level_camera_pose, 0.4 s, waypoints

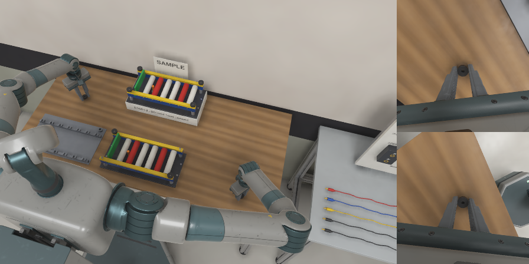R 210 1416 522, 0 100 0, -80 0 -59, 26. L -596 1416 1078, 0 100 0, -72 -1 -70, 26. Base. Camera 2235, 1 86 52, 100 -1 0
R553854381500600500420500441026 L351854519500600500428499430026 B500500500

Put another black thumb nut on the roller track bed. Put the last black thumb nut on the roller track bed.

R540842389500600500431500428017 L357843506500600500438500421017
